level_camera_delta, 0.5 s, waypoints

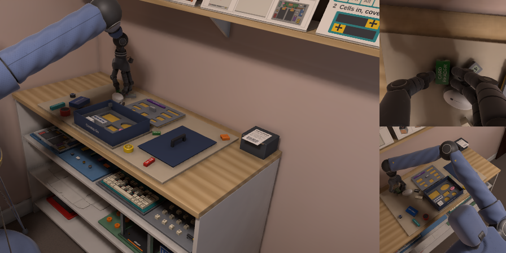R -313 743 1791, -1 100 0, 77 1 -64, 36, tips 0 -29 177, 15 29 178, -15 29 178. Base. Camera 782, 3 47 88, 100 -7 0

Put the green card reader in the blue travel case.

R500501500500500500479t500510498i500492500m500493499 B500500500
